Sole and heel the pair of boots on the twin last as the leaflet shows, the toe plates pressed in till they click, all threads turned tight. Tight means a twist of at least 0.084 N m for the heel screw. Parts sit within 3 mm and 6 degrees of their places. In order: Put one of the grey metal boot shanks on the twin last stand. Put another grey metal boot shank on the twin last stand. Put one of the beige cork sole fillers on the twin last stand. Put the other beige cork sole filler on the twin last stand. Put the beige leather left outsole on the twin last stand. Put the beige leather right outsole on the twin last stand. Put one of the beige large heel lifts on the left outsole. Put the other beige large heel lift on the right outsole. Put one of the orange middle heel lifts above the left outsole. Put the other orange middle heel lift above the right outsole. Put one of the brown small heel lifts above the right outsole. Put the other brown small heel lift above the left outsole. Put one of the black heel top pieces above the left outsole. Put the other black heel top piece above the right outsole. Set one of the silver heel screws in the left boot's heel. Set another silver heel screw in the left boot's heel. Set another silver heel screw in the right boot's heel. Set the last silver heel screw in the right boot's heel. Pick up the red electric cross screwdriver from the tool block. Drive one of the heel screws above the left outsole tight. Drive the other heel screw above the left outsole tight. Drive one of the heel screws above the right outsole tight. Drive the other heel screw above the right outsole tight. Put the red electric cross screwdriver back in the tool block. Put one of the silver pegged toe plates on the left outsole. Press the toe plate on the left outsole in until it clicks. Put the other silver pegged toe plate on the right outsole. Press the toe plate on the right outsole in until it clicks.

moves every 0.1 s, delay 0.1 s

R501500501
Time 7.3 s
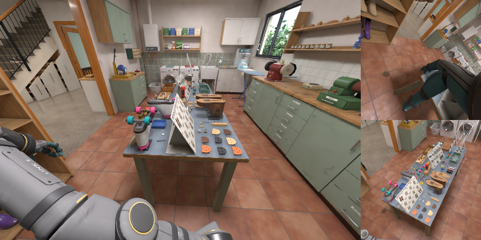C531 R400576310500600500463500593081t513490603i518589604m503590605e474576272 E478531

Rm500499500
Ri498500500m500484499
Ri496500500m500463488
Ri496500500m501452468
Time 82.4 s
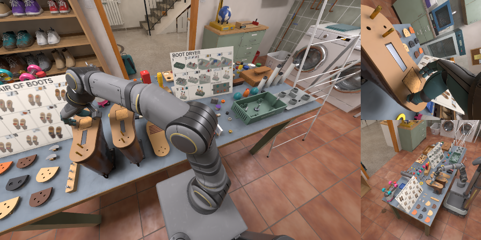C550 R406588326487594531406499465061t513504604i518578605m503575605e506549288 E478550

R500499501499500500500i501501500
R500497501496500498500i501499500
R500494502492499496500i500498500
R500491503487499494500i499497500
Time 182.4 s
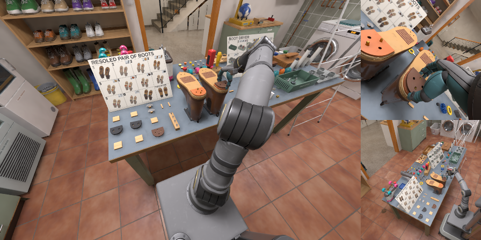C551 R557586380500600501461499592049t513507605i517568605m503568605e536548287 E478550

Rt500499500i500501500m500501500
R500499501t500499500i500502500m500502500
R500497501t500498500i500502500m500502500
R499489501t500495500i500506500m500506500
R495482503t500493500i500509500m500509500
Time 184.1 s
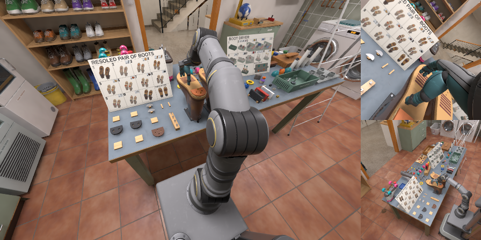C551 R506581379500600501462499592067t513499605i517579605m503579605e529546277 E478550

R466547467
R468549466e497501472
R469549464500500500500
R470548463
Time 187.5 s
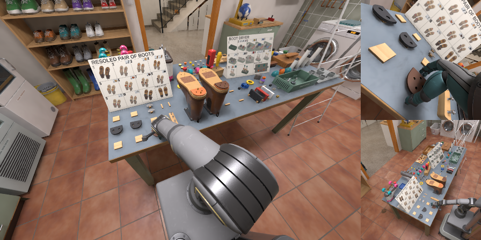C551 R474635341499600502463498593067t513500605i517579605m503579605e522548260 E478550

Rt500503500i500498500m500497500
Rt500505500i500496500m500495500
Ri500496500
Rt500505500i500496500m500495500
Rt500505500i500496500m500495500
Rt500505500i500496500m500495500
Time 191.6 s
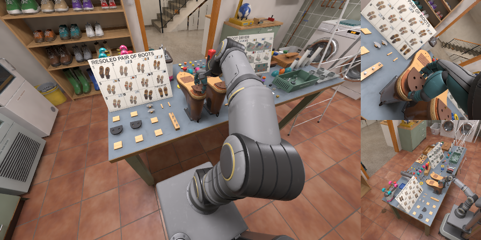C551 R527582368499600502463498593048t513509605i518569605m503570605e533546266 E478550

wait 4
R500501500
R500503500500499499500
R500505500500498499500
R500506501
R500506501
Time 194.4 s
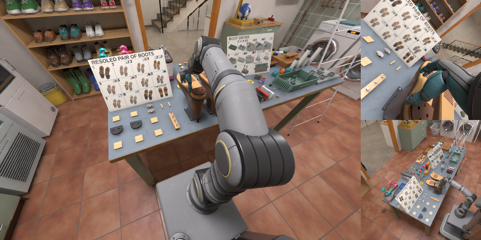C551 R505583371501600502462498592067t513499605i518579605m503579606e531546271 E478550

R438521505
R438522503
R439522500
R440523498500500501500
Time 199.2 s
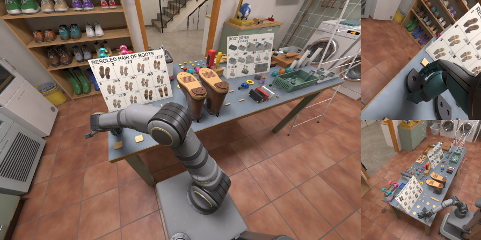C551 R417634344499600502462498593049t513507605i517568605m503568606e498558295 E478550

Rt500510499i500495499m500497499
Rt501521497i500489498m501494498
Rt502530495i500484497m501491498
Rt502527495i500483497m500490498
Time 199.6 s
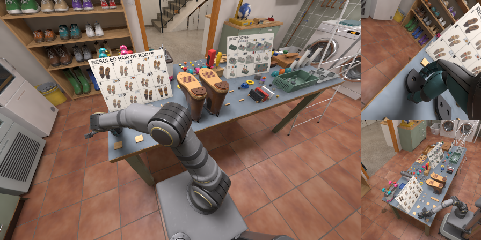C551 R417634344499600502462498593046t513509604i518567605m503567605e498558295 E478550

Rt502528494i499481496m500488497
hold
hold
R502489502
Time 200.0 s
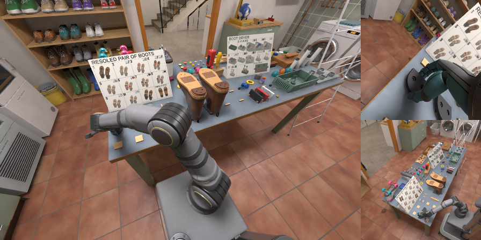C551 R417634344499600502462498593045t513509605i517567605m503567605e498558295 E478550

R506477506
R516465516
R527460527
R538459534
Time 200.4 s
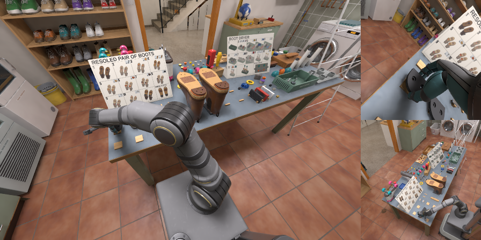C551 R420626347499600502462498593045t513509604i517567605m503567605e503556294 E478550

R544461536
R548464534
R551466532
R554466529
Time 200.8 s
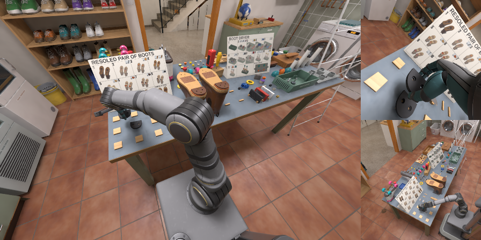C551 R435612359499600502462498593045t513509604i517567605m503567605e514551291 E478550

R556467525
R558468521
R559469518
R560469514
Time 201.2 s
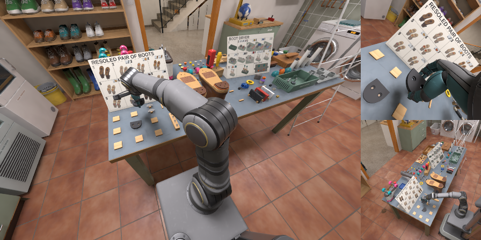C551 R455600368499600502462498593045t513509604i517567605m503567605e522548285 E478550

R561470512
R562470508
R563471506
R563472502
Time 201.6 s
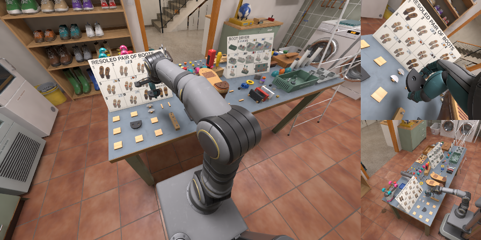C551 R477590372499600502462498593045t513509604i517567605m503567605e527546277 E478550

R563473500
R559476498
R555480497
R552489496
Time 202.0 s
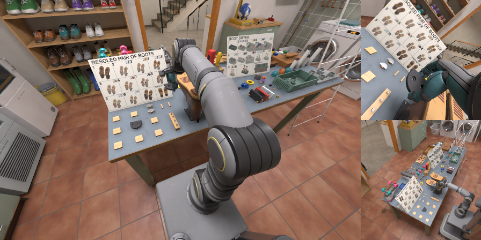C551 R499580372499600502462498593045t513509604i517567605m503567605e530546272 E478550

R551497495
R552503493
R551506492
R541507493
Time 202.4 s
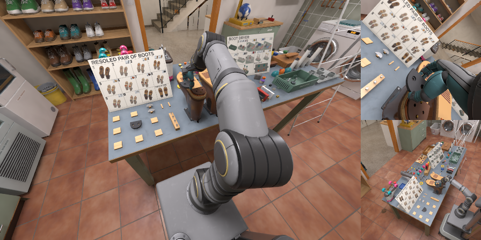C551 R517579369499600502462498593045t513509604i517567605m503567605e531546268 E478550

R527508496
R513506498
hold
hold
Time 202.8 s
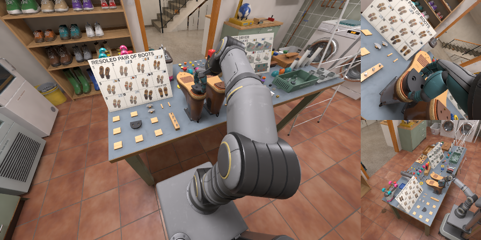C551 R527582368499600502462498593045t513509604i517567605m503567605e532546267 E478550

hold
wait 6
R500502501499500500500
R499504502498499500500
R499505503
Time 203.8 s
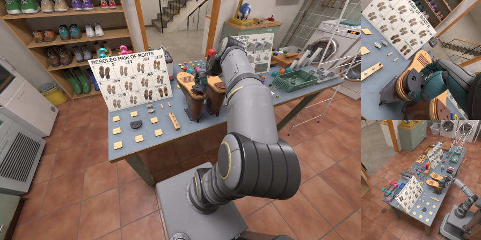C551 R527582368499600501462499593045t513509604i517567605m503567605e532546267 E478550

R500504503
R500504502
R500504501
R500503500
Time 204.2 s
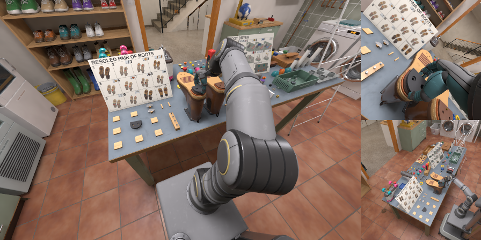C551 R527584368499600500462500592045t513509604i517567605m503567605e532546268 E478550

hold
hold
hold
R500501501t500515498i500490499m500494499
Rt499500500i500499500m500499500
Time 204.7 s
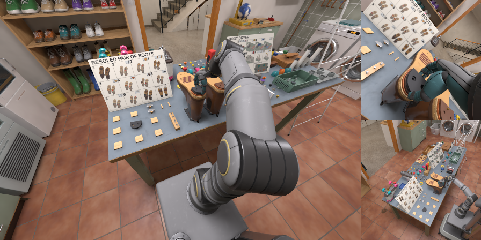C551 R527584368499600500462500592045t513509604i517567605m503567605e532546268 E478550

Rt500499500i500501500m500501500
Rt500499500i500502500m500502500
R500499500t500499500i500502500m500502500
R500497501t500498500i500503500m500503500
R499489501t500493500i500508500m500508500
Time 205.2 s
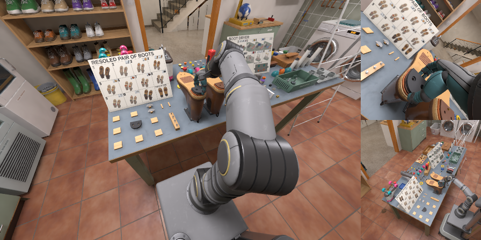C551 R527584368499600500462500592051t512506604i517569605m503569605e532546268 E478550

R495482503i500508500m500508500
R480482508t500496500
R464487514500501500500
R453495516
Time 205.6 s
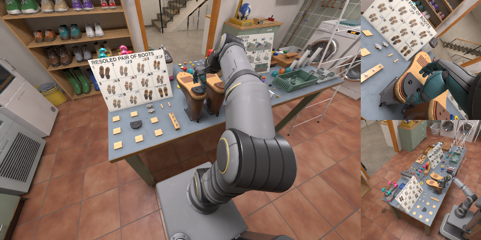C551 R523579370500600500462500592064t512500605i517577605m503577605e531546271 E478550

R450502516500502500500
R449513514t500501500
R446522513501502500500
R444529510501502500500
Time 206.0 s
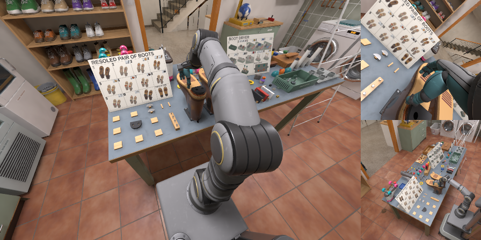C551 R505581375500600500464500593064t512501604i517577605m503577605e529546276 E478550

R442532507
R442533502500502501500
R442535498500502501500
R444536493501502501500
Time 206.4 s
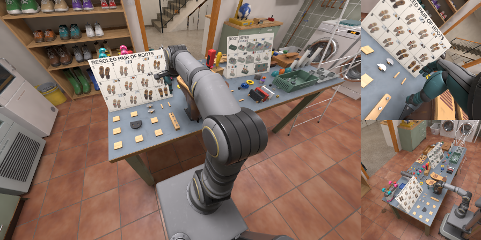C551 R484592377500600500466500594064t512501604i517578605m503577605e526547282 E478550

R445537489501502500500
R447537484501502500500
R449537479500503501500
R452537473500503501500
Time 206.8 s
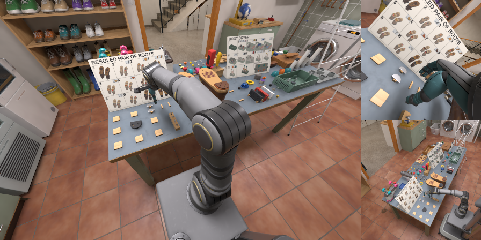C551 R464605372500600501468499595064t512501604i517578605m503577605e521548286 E478550

R455537469
R460537466501502500500
R465535465
R473529470500502501500
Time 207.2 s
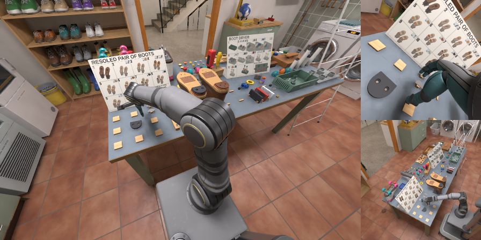C551 R448619361500600502471498596064t512501604i517578605m503577605e516549288 E478550

R482521477
R491512488
R497505495
hold
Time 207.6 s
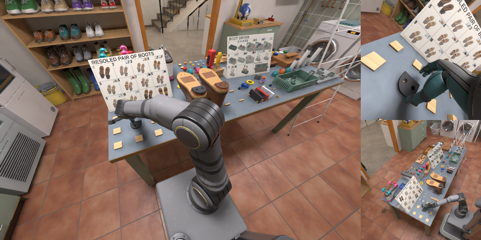C551 R442626353499600502473498596064t512501604i517578605m503577605e513550288 E478550

hold
hold
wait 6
R499509501
R497518501501500499500
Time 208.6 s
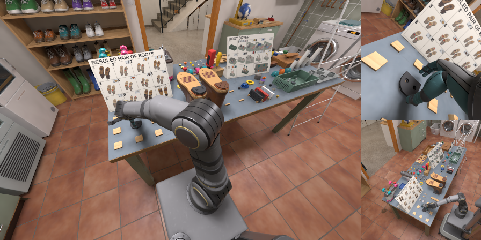C551 R442626353499600502473498596064t512501604i517578605m503577605e513550289 E478550

R497523501
R498519501
R500511501
hold
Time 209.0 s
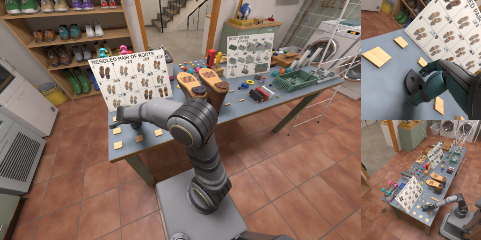C551 R441633354500600502473498596064t512501604i517578605m503577605e510552291 E478550

hold
hold
Rt500505500i500494500m500495500
hold
Rt500505500m500495500
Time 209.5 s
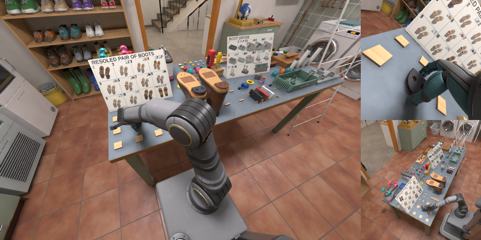C551 R441634354500600502473498596057t512504604i517573605m503574605e510552291 E478550

Rt500505500i500495500m500495500
Rt500505500i500494500m500495500
Rm500495500
Rt500499500i501500500m500495500
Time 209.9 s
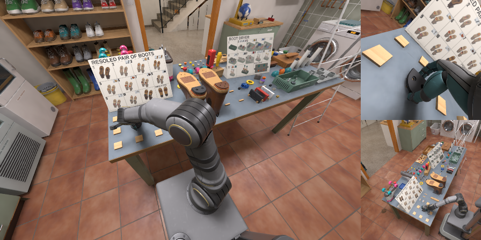C551 R441634354500600502473498596049t512507605i517569605m503569605e510552291 E478550

Rt500505500i500497500m500499500
Rt501516498i500491499m500497499
Rt502527496i500484498m500494499
Rt502529494i500482497m500491498
Rt502529494i499480496m501489498
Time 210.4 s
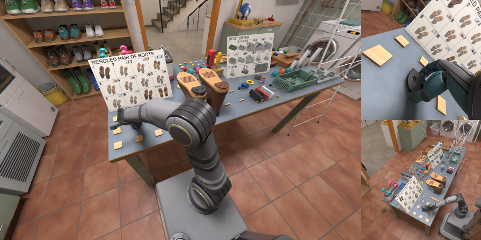C551 R441634354500600502473498596045t513510604i518568605m503569605e510552291 E478550

Rt502528494i499480496
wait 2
R502490502
R506480505
R516468514
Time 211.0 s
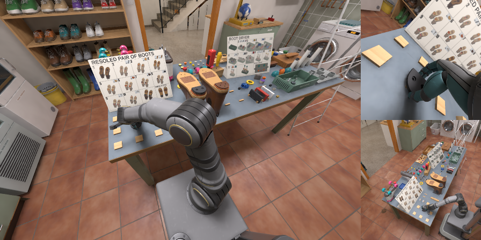C551 R442631354500600503473498596045t512510605i518567605m504568605e511551290 E478550

R527463523500499500500
R537460531
R542459534500498500500
R545459534
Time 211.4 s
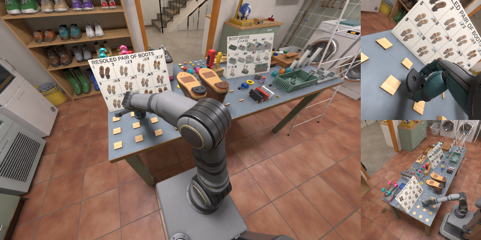C551 R455616365500600503471497596045t512510605i518567605m504568605e518549287 E478550

R547458532
R548458529500499500500
R549458527
R550458525500498500500
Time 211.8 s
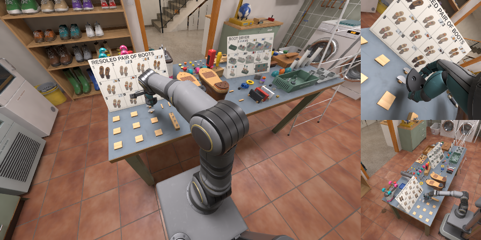C551 R470603374499600502470497595045t512510605i518567605m504568605e523547284 E478550

R550458523
R550458520
R549461517500499499500
R545468513
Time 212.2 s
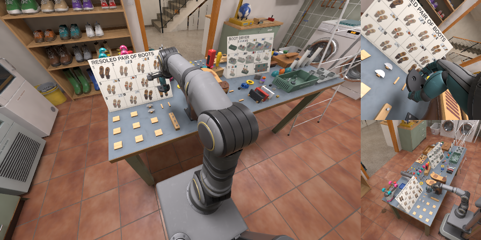C551 R487588382499600503469497595045t512510605i518567605m504568605e526547283 E478550

R542476511500499499500
R546482510500499500500
R555484509500498500500
R563485507
